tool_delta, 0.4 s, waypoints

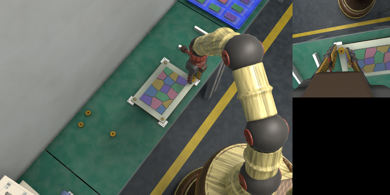R 177 1470 712, 0 100 -1, -70 -1 -71, 33. Base. Camera 1520, -3 92 39, 100 3 0

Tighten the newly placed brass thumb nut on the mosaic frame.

R500500501500500401499 B500500500
